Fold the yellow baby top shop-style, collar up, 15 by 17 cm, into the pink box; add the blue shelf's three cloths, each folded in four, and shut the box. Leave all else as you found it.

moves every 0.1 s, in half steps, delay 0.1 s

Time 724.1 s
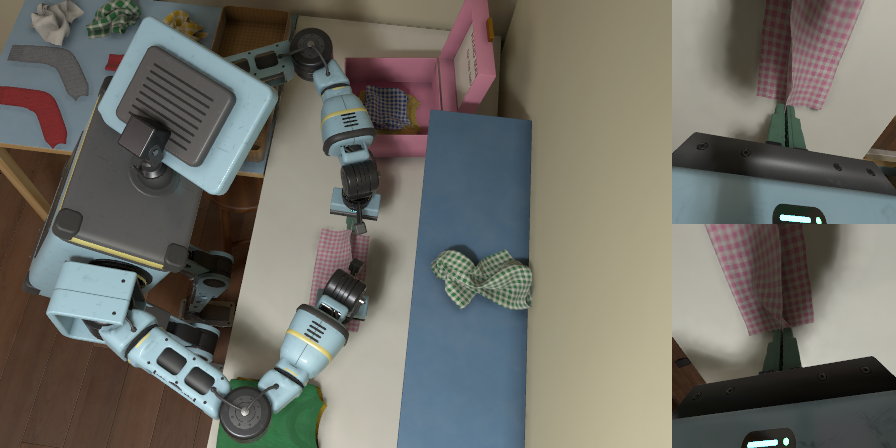C564 R496894377493599508599508487001e453838313 L504894436492599494401493513002e480821507

R526534496501500504500e508508515 L524534496500500502500
R520530497 L520528497500500502500
R514522498500500502500 L514524498501500504500
R506512499 L508512499
R502504500 L502504500
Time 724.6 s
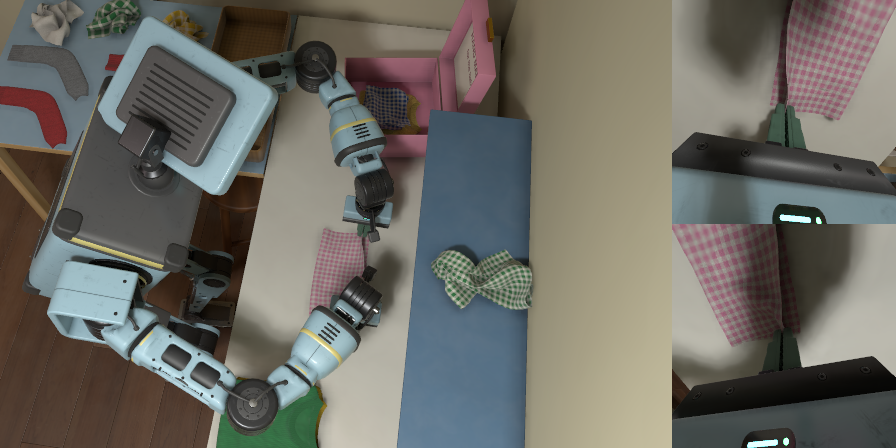C564 R501902376491599508599510487001e454841316 L509902435489599495401489513002e482826504

hold
hold
R502504500497500496500 L502504500501500496500
R504506499495500493500 L502508500503502491500
R504510499493500493500 L502510500505502491500
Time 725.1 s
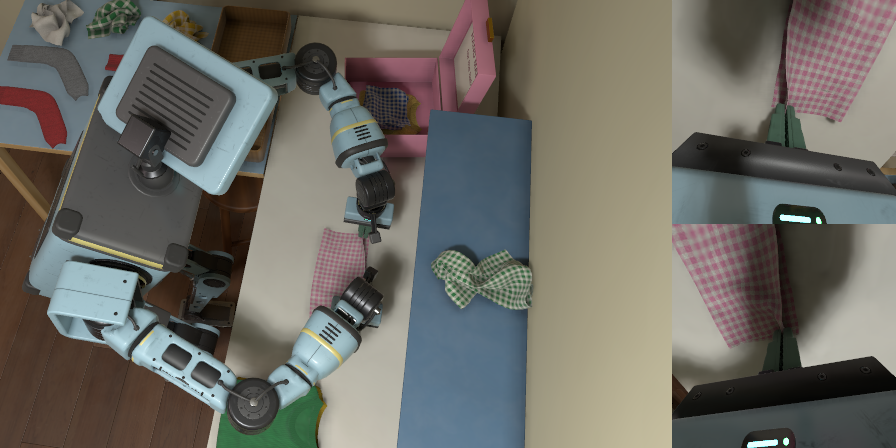C564 R502902376492599508599509487001e454841316 L510903435490599495401491513002e482826504

R504510499493500493500 L502510500505500491500
R504510499493500491500 L504510501504500489500
R506508499493500491510 L504508501504500489510
R506504497495500495507 L502504500503500493507
R506502497498500498505 L502502500502500498512
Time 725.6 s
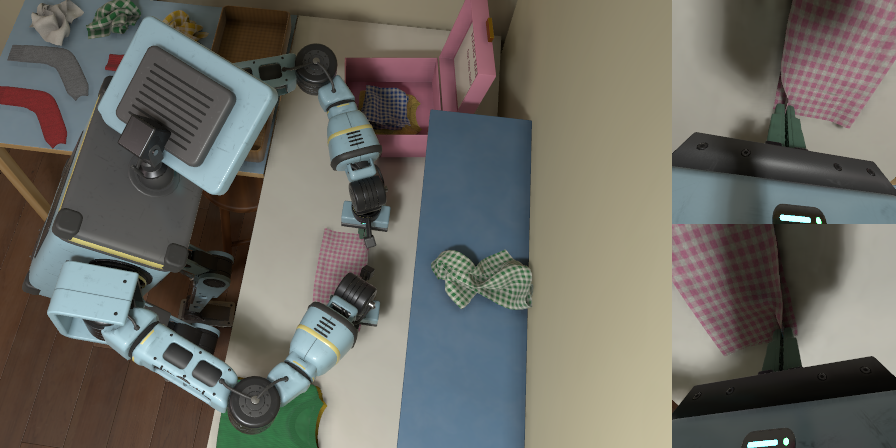C564 R503905376500600500599500487011e455841317 L510905435500600499401500513007e482826503

R506500499 L504502499
R506500499500500502506 L506500499500500502512
R506500499 L508500499
R506500499500500500507 L510500498500500500506
R508500499 L508500499
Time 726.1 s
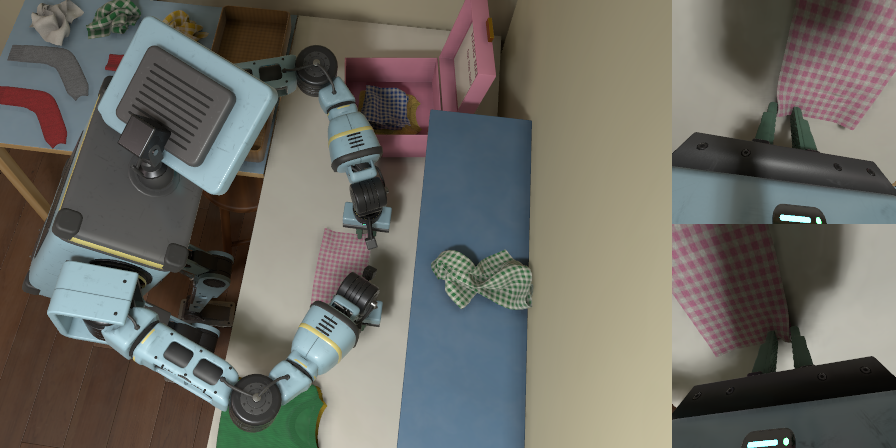C564 R505905376500600500599500487026e455841318 L512906435500600500401500513026e482826501

R510500498500500500506 L508500499500500500507
R508500501 L508500499
R506500501 L508502499
R506502499 L508502499
R508502499 L506500499
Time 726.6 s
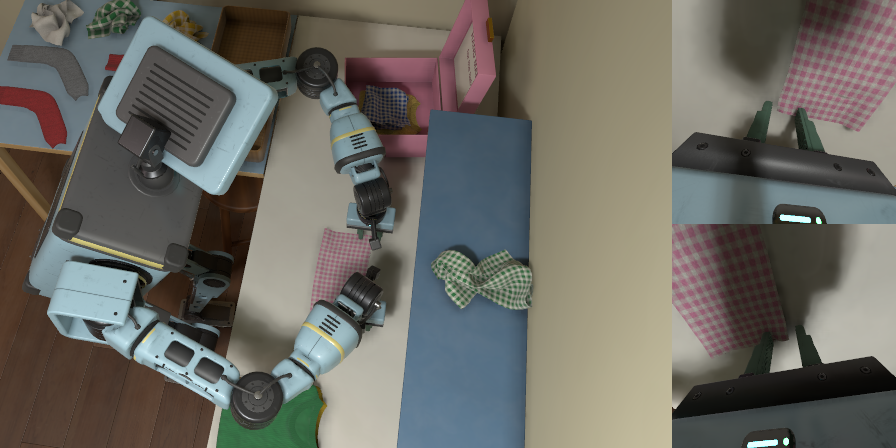C564 R506905376500600500599500487032e456841319 L514906435500600500401500513033e482826501

R510502498 L510500498
R512500498 L512500498e501492492
R512500498 L512500498e501492492
R510500498 L512496498500500500503e501498494
R504494499 L506490499500500500500
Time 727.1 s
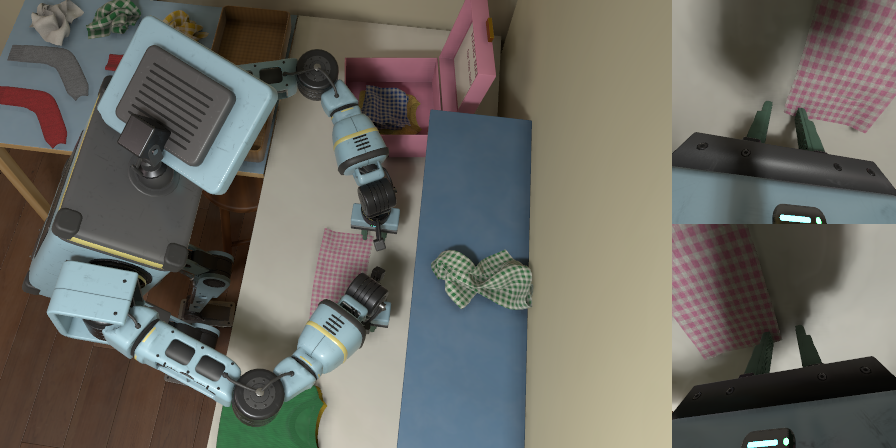C564 R509905375500600500599500487032e457841321 L517906434500600500401500513034e483826499

R502482500 L502476500
R500468498 L500462500
R500460498 L500456500500500500504
R500456500 L500458500
R500458500500500500503 L498468500500498500500
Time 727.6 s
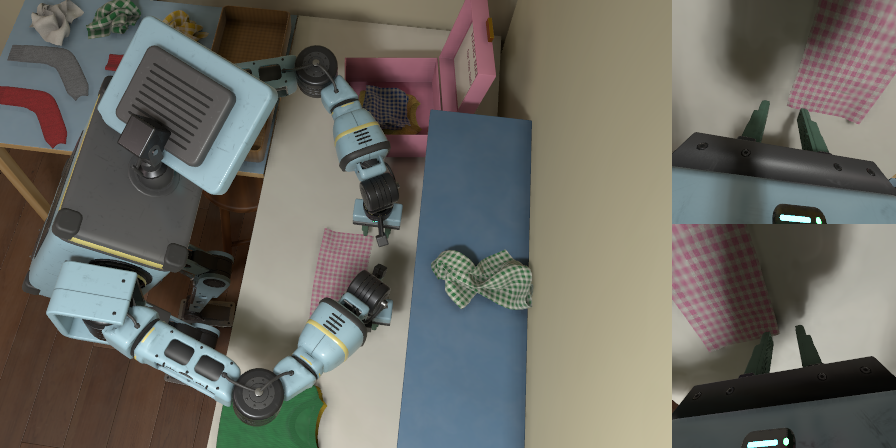C564 R510899375500600500599500486032e457838320 L518898434500600500401500513040e482823500

R499460496502500498500 L498480498500486500500
R497462492503500495500e493476483 L497492496500472500500
R494462489505500493500 L493498493500466500500e501488492
R494460487505498493500 L490498489500464500504e501490492
R489460481503500493500 L488496486500464500500e501494492
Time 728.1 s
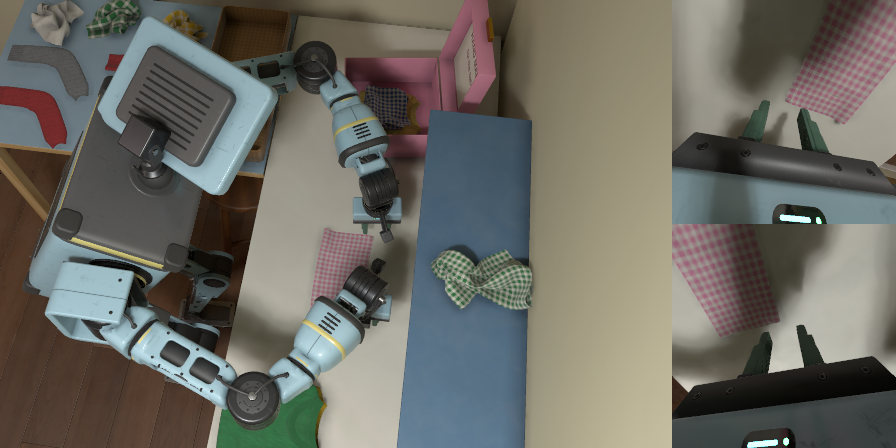C564 R509887373504600503599497487035e454832315 L516894433500600500400500493041e482819499

R486460478503500493500 L485498482500466500500e501498492
R486458474503500495500 L483496480500466500500e502492486
R483458470503498495500 L480498477500466500500
R483458470503500493500 L478498475500466500500
R481460469505500493503 L478498475498466500504
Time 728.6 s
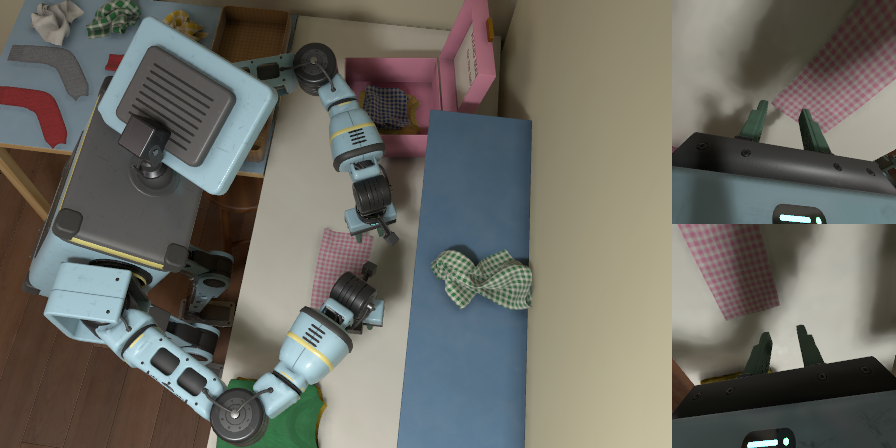C564 R506877367509599505599492487035e450828308 L512893428500600500407500465044e483818496

R481462469505500495500 L478498473498464500500
R481462469503500495500 L475498471500464500500
R481464469503498493500 L475498471500466500500
R481466469503498493500 L476498473500466498500
R483468470503500495500 L475500471500466498500e501492478
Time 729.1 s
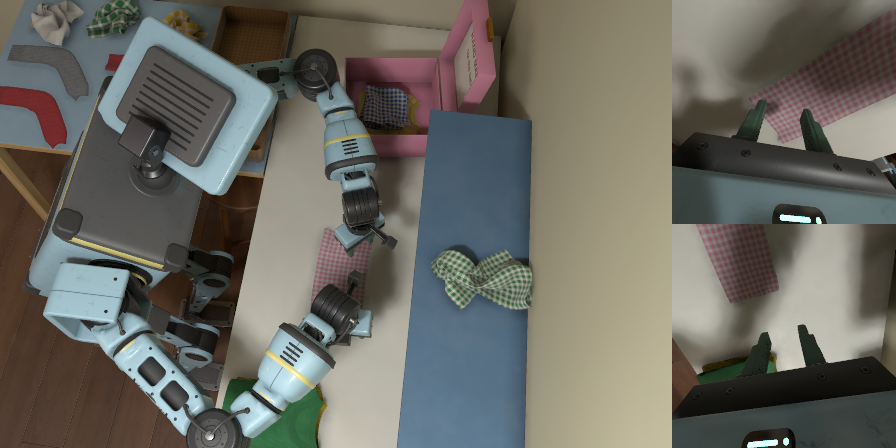C564 R500866358515598510598486487038e439825297 L506892420500600500425500434048e483817491

R486470474503500495500 L476500473500466500504e500490476
R486474478503500493500 L478500473498466500500e500492476
R489476479505500493500 L478500475498464500504
R491480483505500493500 L480498477500464500500
R492488487503498495500 L481500479500466500500
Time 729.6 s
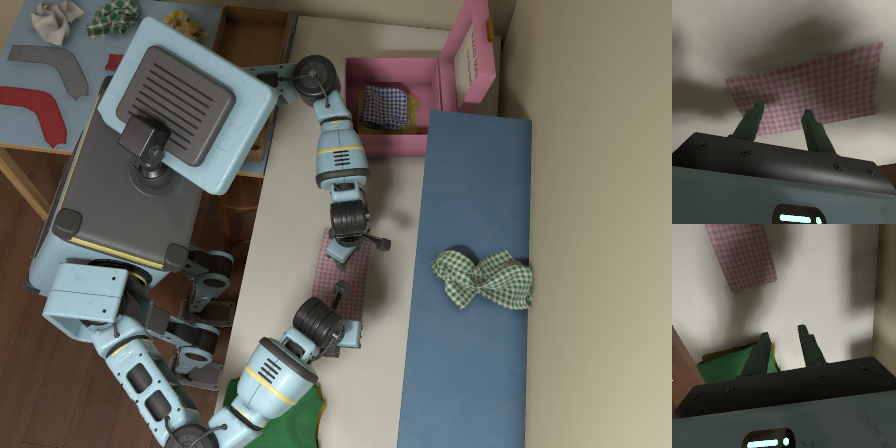C564 R496858352521597513597481487038e432823291 L499892413500600500451500413053e483815485

R495492495 L483500480500466500500
R500496498 L485500482498466500503
L490498487498466500500
L491500491500468500500e498490490
L495500495500480500500
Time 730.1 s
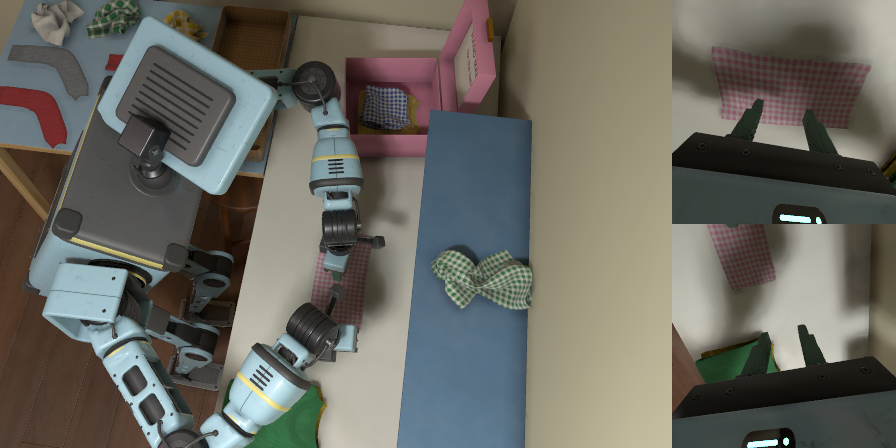C564 R496857350522596514597479487038e431823290 L495892409500600500481500402056e483814481

hold
hold
L500500500500500500500
hold
L500502500
L500514500
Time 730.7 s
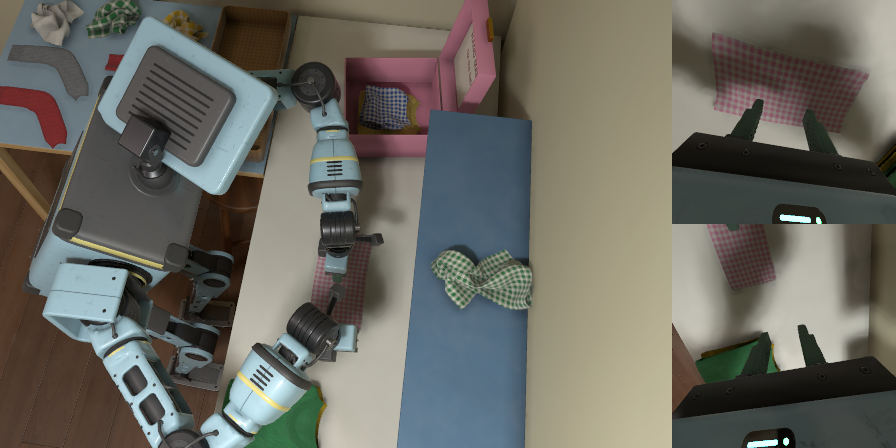C564 R496857350522596514597479487038e431823290 L495892408500600500486500401056e483814481

L500526498
L499538496
L501544496
L501546496
L501544496
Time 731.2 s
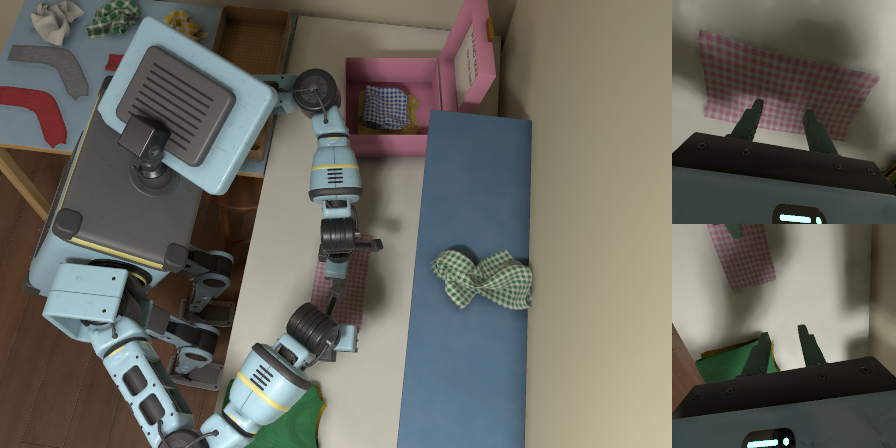C564 R496857350522596514597479487038e431823290 L495900407500600500486500401056e484820479

L501536496
L499528496
L500514498e499502496
hold
hold
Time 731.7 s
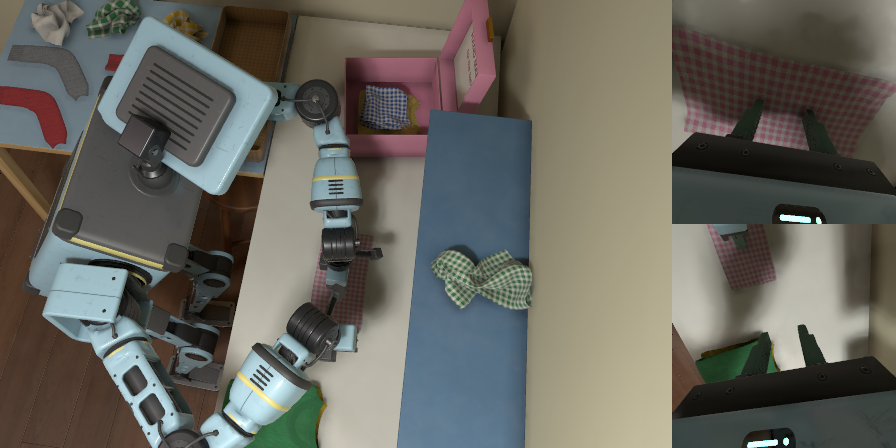C564 R496857350522596514597479487038e431823290 L495907406500600500487500401056e484823477

hold
L500504500500500500497
hold
hold
L500504502502500500500
L498504502502500500495
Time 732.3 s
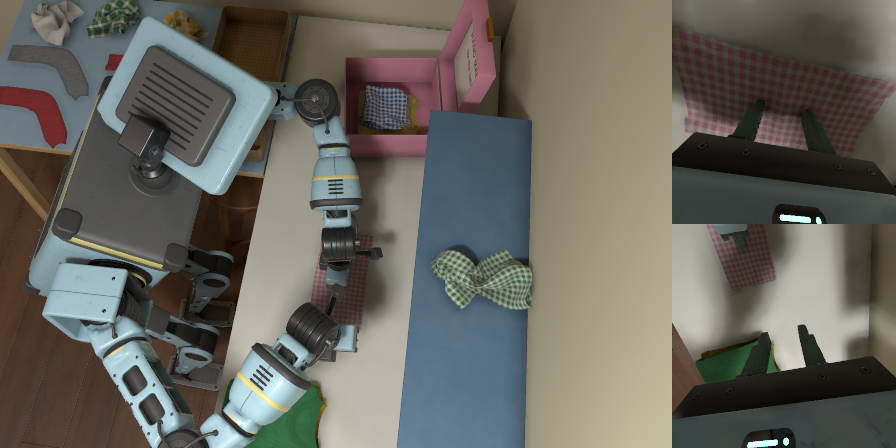C564 R496857350522596514597479487038e431823290 L495907406500600499487499401053e484823477

hold
hold
hold
L500504502502500500495
hold
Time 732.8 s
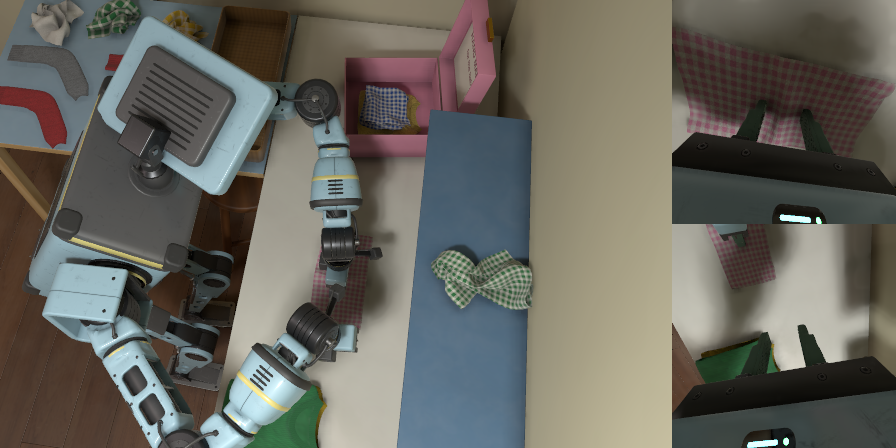C564 R496857350522596514597479487038e431823290 L495907406500600499487500401048e484823477

hold
hold
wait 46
L500504502500500500494
hold
hold
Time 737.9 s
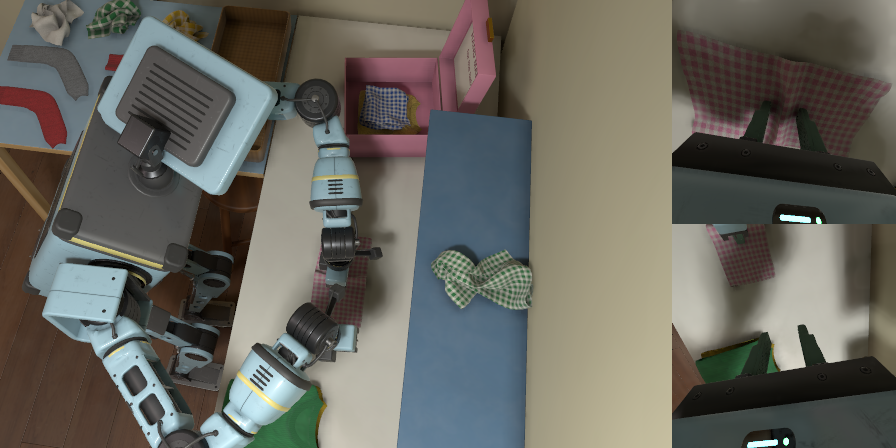C564 R496857350522596514597479487038e431823290 L495907406500600499487499401037e484823477

hold
L500504500502500500495
hold
hold
hold
L500504502500500500495
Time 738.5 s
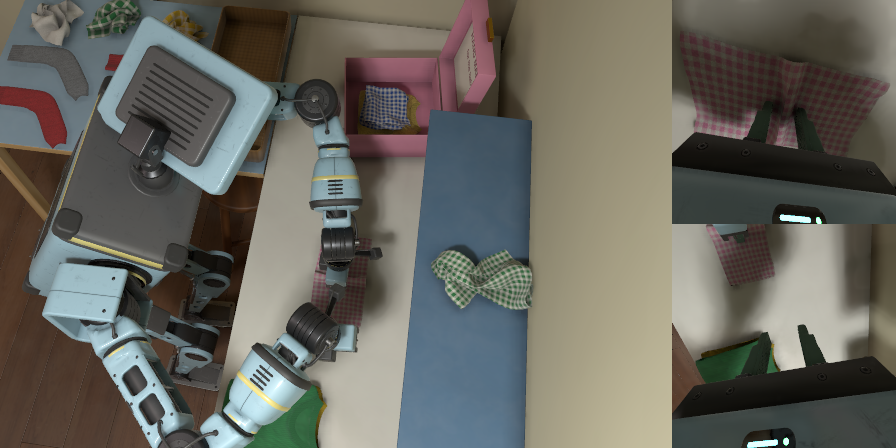C564 R496857350522596514597479487038e431823290 L495907406500600500487500401032e484823477

hold
hold
hold
L500504500502500500495
hold
hold
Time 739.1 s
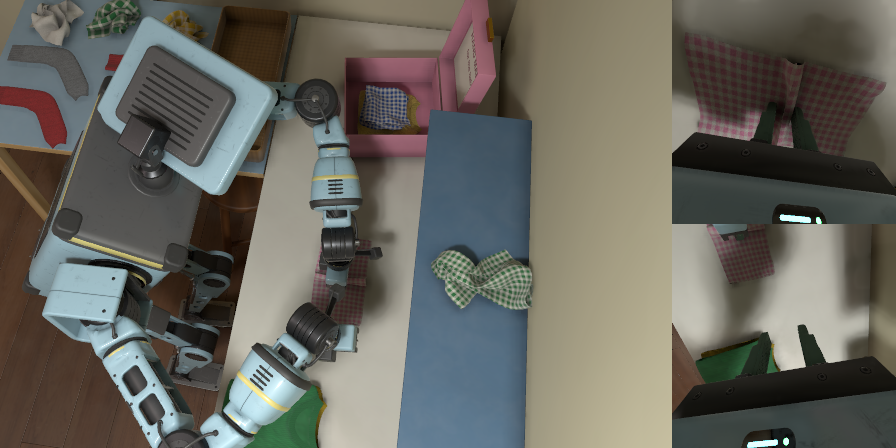C564 R496857350522596514597479487038e431823290 L495907406500600500487500401023e484823477

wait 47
L500504502500502500494
hold
hold
hold
L498504500500500500495
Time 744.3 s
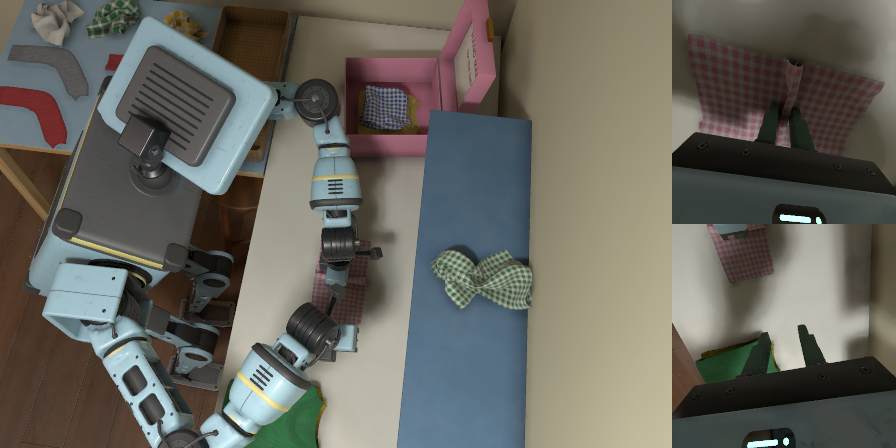C564 R496857350522596514597479487038e431823290 L495907406500600500486500401017e484823477

hold
hold
hold
L500504500500500500496
hold
hold
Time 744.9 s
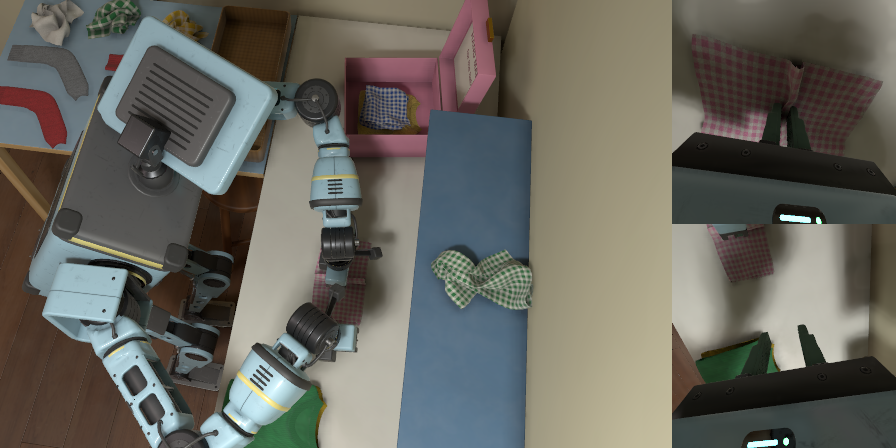C564 R496857350522596514597479487038e431823290 L495907407500600500486500401010e484823477

hold
L500504500500500502495
L500504500500500502495
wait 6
L500496500500500500500
L498484500
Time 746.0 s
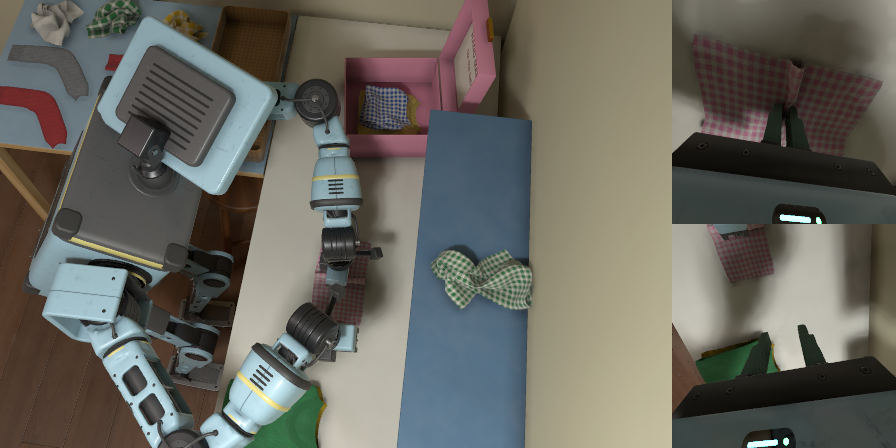C564 R496857350522596514597479487038e431823290 L495907406500600500486500401007e484823477

L500474500
L500466500
L500462500
L498462500e497470505
L500460500e497470505
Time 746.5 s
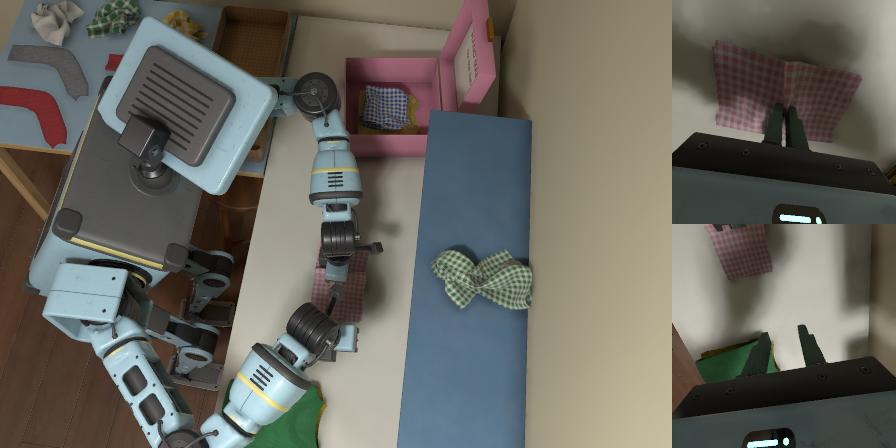C564 R496857350522596514597479487038e431823290 L495899406500600500486500401007e483820478

L500460500
L498464502
L500458500
L500460502
L503458504
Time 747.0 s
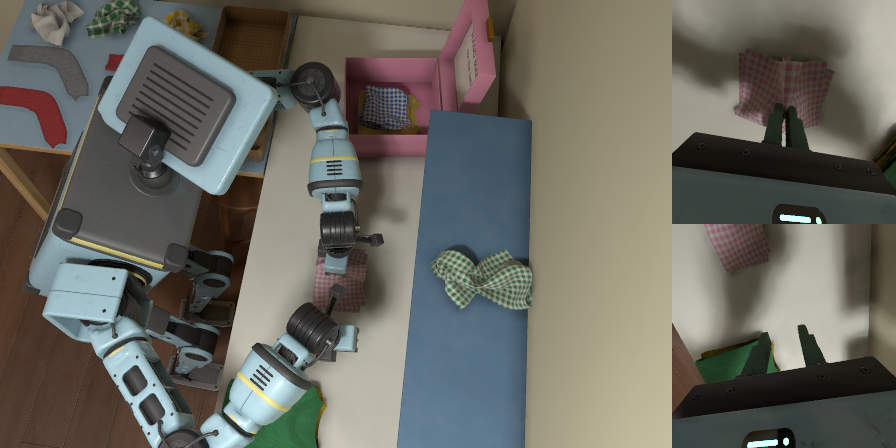C564 R496857350522596514597479487038e431823290 L495887407500600500486500401007e482812480

L501458508
L501458508
L502462510
L503462510e494474511
L507464517500498500500
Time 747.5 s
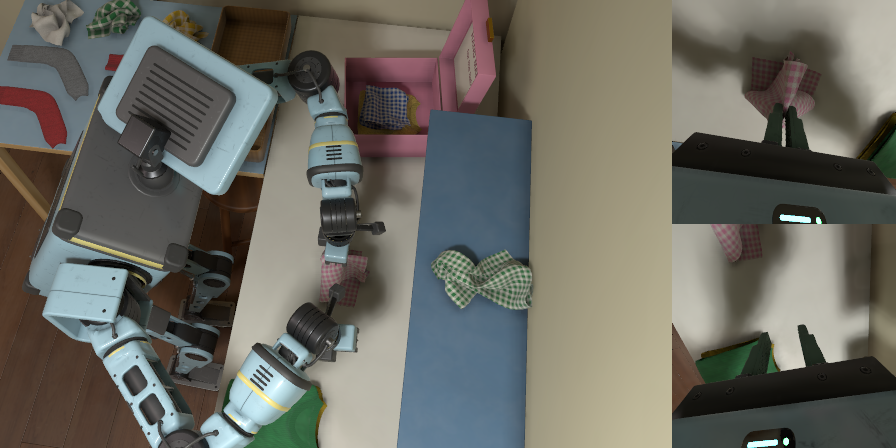C564 R496857350522596514597479487038e431823290 L496877409500600500486500401007e482808483

L510466527500496500500
L515464542500496500500
L518464554500496500500
L522464563500496500500
L524466567500496500500
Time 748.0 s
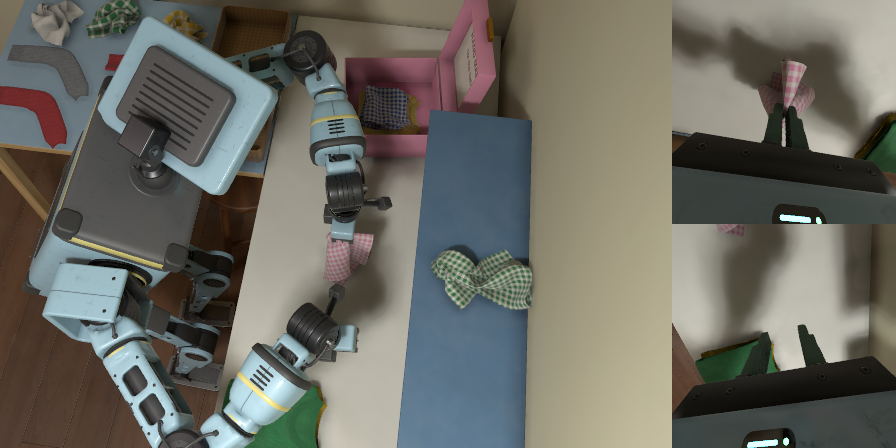C564 R496857350522596514597479487038e431823290 L500866421500600499490499401007e479802495

L525468571502496500500e484484557
L527470573502496502500e482486555
L525472569500496502500e482490553
L522476561500496500500
L517480548500496500500
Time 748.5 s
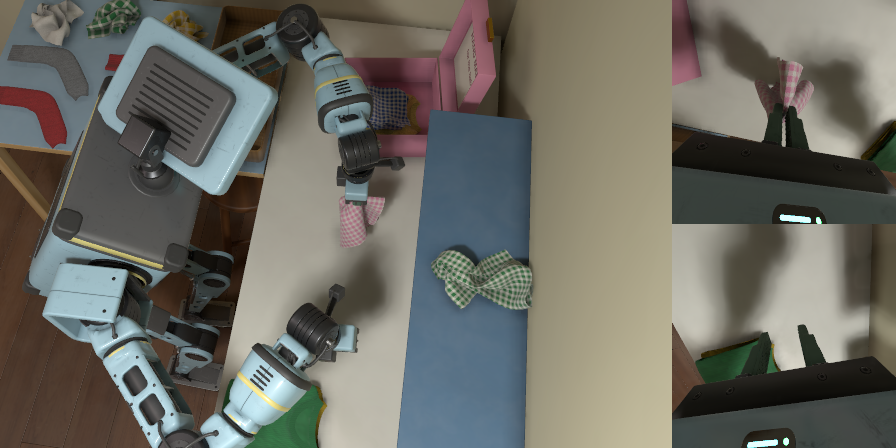C564 R496857350522596514597479487038e431823290 L507859440500600500493500400007e475799510

L514486536500496500500
L509492519
hold
L500500500
hold
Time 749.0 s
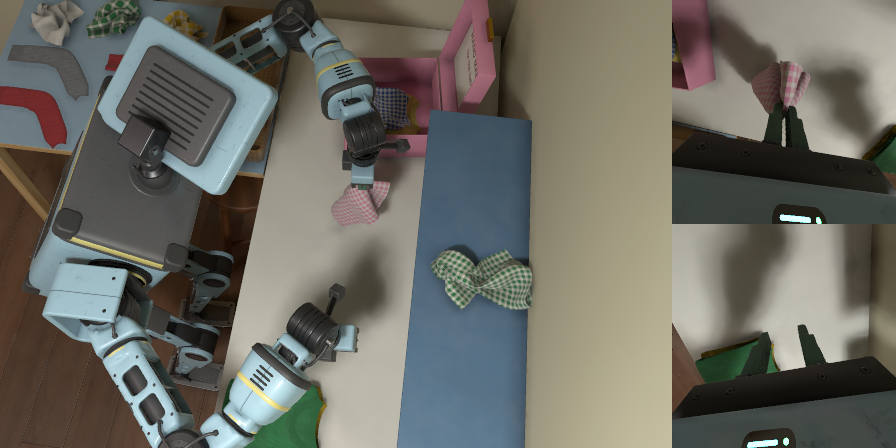C564 R496857350522596514597479487038e431823290 L509857445500600500495500400007e474799513

hold
hold
hold
hold
hold
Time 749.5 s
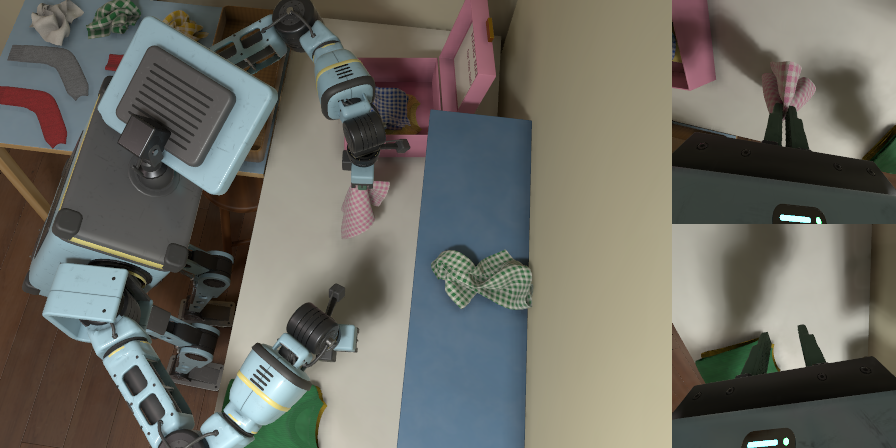C564 R496857350522596514597479487038e431823290 L509857445500600500495500400007e474799513

hold
hold
hold
hold
hold
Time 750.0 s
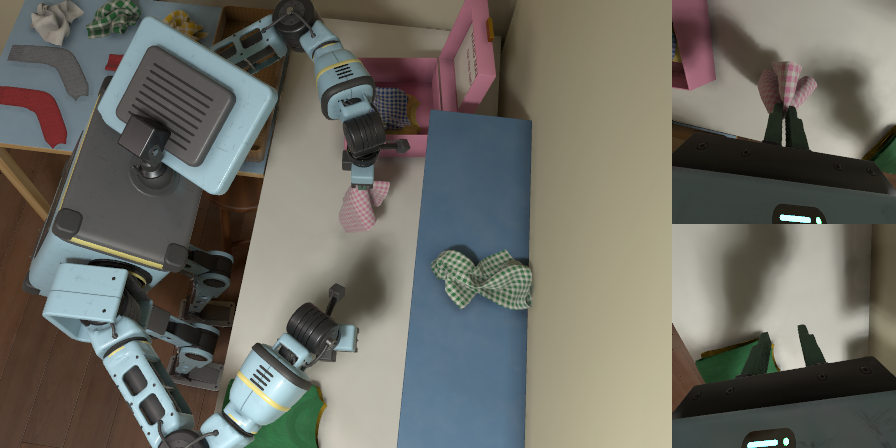C564 R496857350522596514597479487038e431823290 L509857445500600500495500400007e474799513

hold
hold
hold
hold
hold
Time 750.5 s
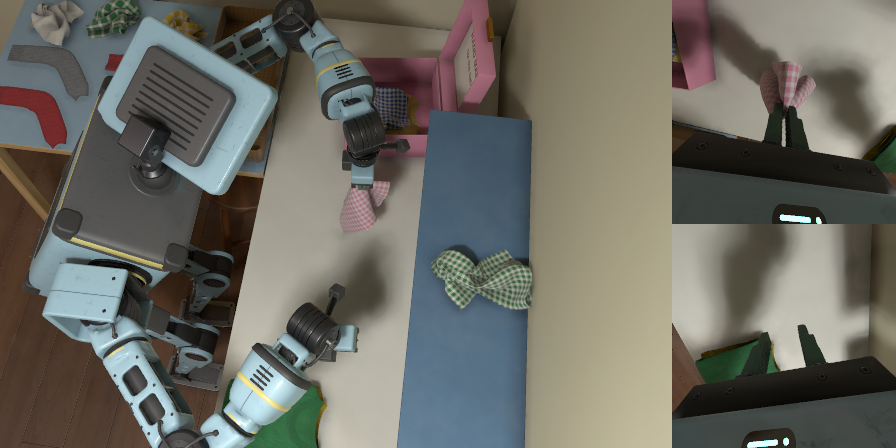C564 R496857350522596514597479487038e431823290 L509857445500600500495500400007e474799513

hold
hold
hold
hold
hold
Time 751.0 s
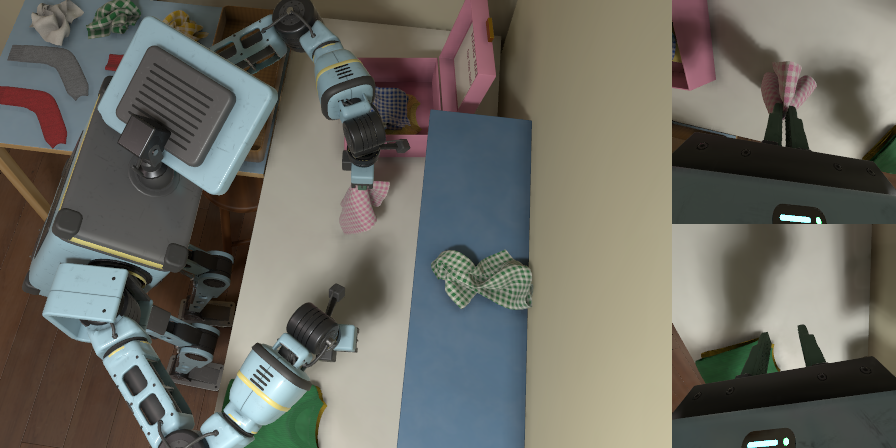C564 R496857350522596514597479487038e431823290 L509857445500600500495500400007e474799513

hold
hold
hold
hold
hold
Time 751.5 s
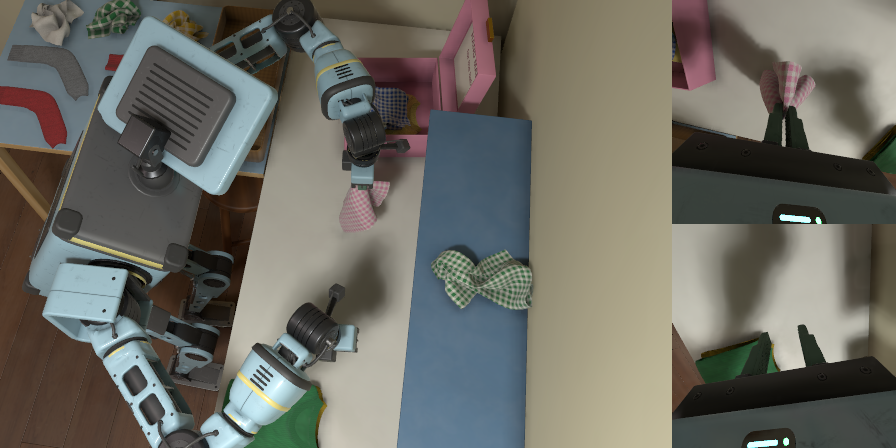C564 R496857350522596514597479487038e431823290 L509857445500600500495500400007e474799513

hold
hold
hold
hold
hold
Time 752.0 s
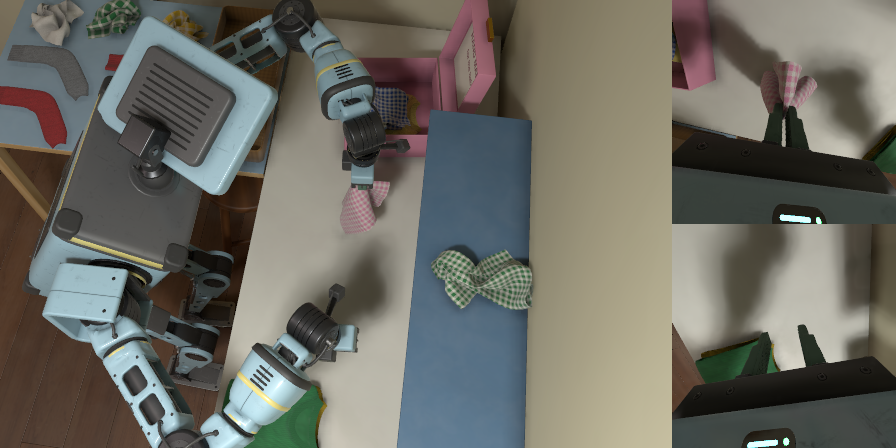C564 R496857350522596514597479487038e431823290 L509857445500600500495500400007e474799513

hold
hold
hold
hold
hold
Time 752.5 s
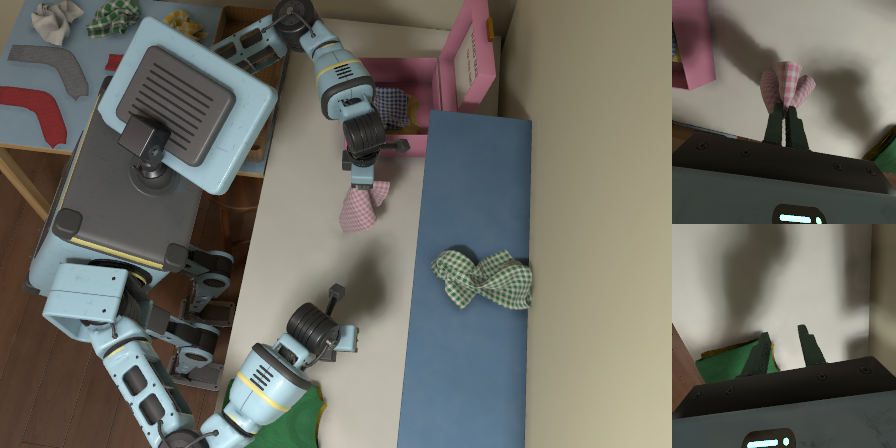C564 R496857350522596514597479487038e431823290 L509857445500600500495500400007e474799513

hold
hold
hold
hold
R500500512510500500500 L498496500500512500500
R500500524518500499500 L498490500500526500500
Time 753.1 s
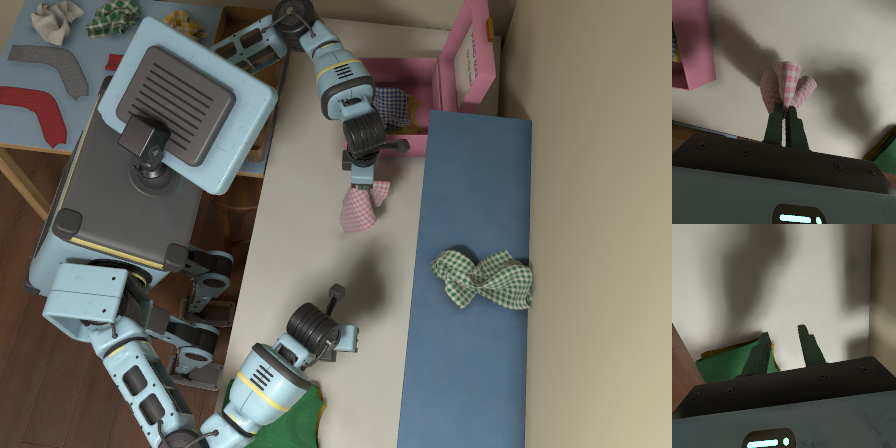C564 R496857351522596517597480487038e430823290 L508856445500600500492500400007e474799513

R501502530522498501500 L496486501500532500500
R501500532522496501500e495506497 L496486501500532500500
R500500536522498501500 L496484501502532500500
R500500540522498501500 L494482501502532500500
R500502542522498501500 L494480499500532500500
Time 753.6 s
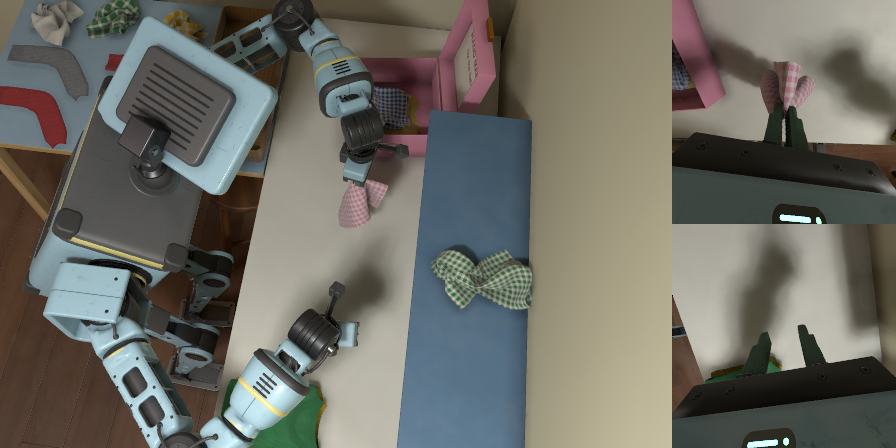C564 R496857361521591536597483485038e430826290 L507852445500600500463500407007e473799514

R501500544522498501497 L494480501500530502500e496490501
R501500546522498501500 L494480501500530502500e496488499
R499500547522496501500 L494478501500532500500
R499502547522496501500 L494478501500532500500
R501500548522498501500 L494476501500530500500
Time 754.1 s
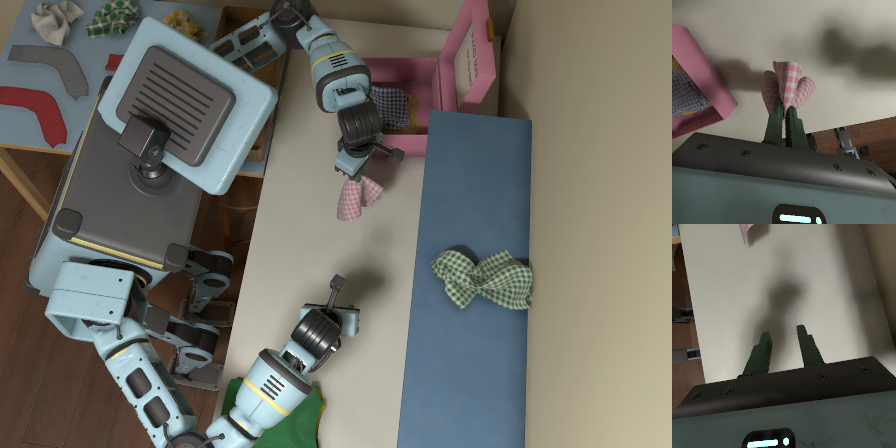C564 R496857372520582553598487484035e431830290 L506847445500600500439500420002e473798514

R502500550522498501500 L494478501500530500500
R500500551522498501500 L494478501502532500500
R499500549522498501500e509516509 L494476501502532502500
R501498548522498501497 L494476499500532502500
R501500548522498501500 L492478501500530500500
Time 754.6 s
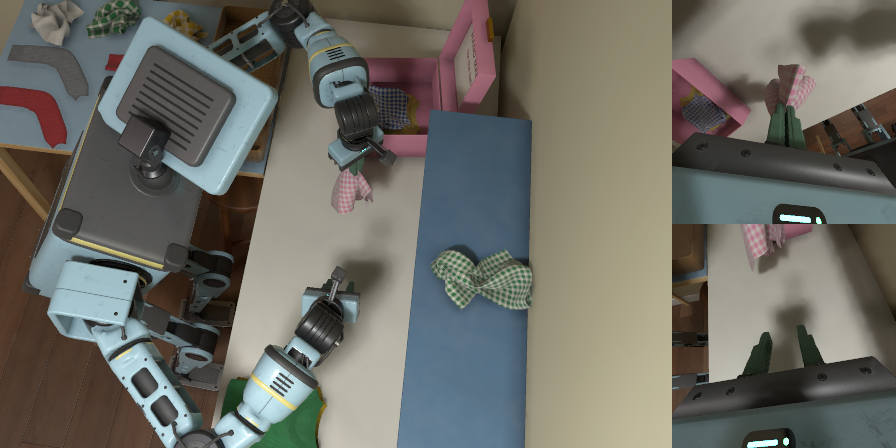C564 R496857386518568571598491484032e435836293 L504840445500600500417500444002e472796514

R501500546520498499500 L492478501500530500500e494490503
R501498544520498499500 L494478501500532500500e496488499
R501498544522498501500 L494480501500532500500
R500500540523498503500 L494482501502530500500
R500498538522498501500 L496482501502530500500
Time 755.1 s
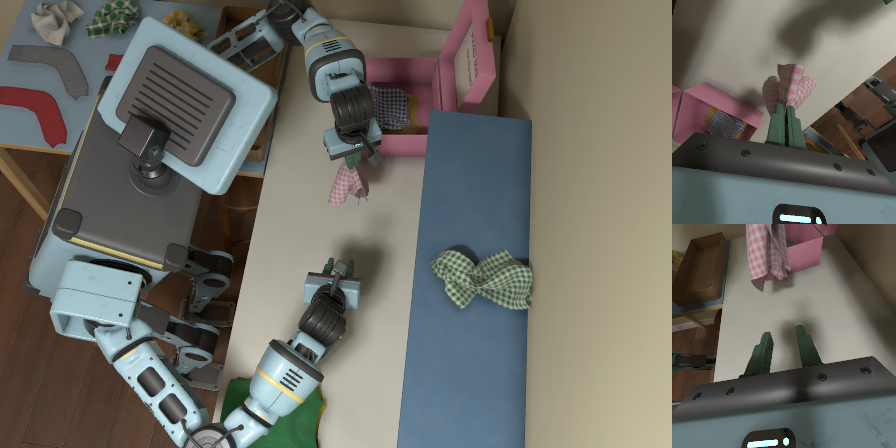C564 R496857399516553583599495484032e437844297 L502835445500600500405500470002e471795514

R500496536522498499500 L496482501500532500500
R499498535522498501497 L496484501500532502500
R501498530522498501500 L496486501500532502500
R500496524522498501500 L496488501500530500500
R499496520522498501500 L496490501500530500500e498496500
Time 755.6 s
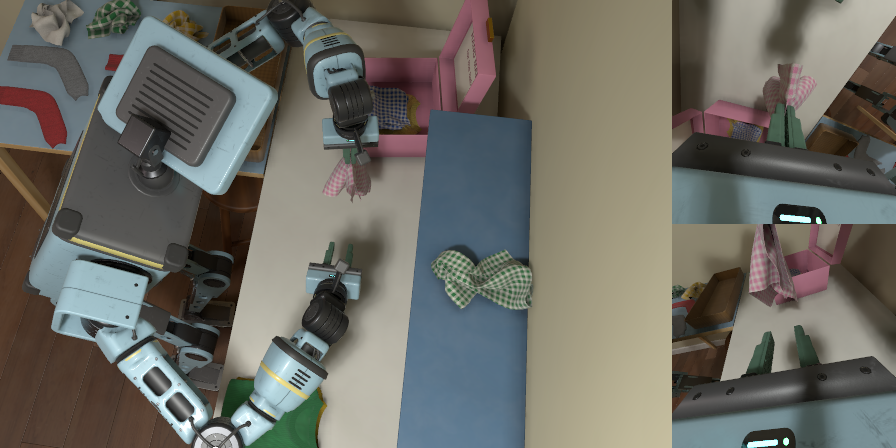C564 R496856407514535593599499485029e438853301 L501830445500600500400500499002e472795513

R500496516520498501500 L498492500502530500500e498494498
R502498510512498500500 L500496498502518500500
L500498498500506500500
L500500500
hold
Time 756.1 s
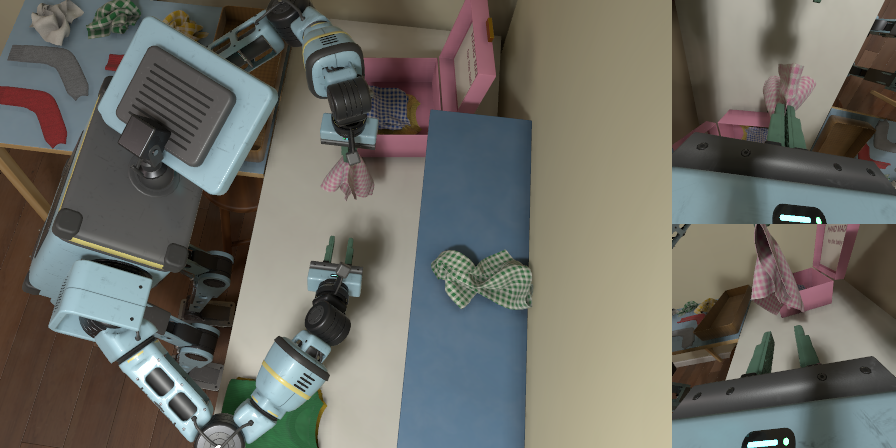C564 R496856410513526596599500487029e437858303 L501829445500600500401500514002e471794513

hold
hold
hold
hold
hold
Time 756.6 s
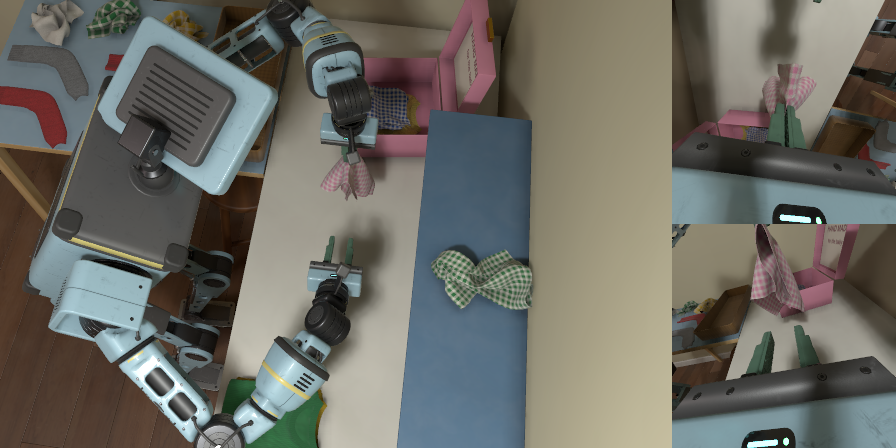C564 R496856410513526596599500487029e437858303 L501829445500600500401500513002e471794513

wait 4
R504500514502496500500e510500511
R510498527504492499500e522506525
R518498538506492499500e530510538
R523498543506492501497
R524496549504492501497
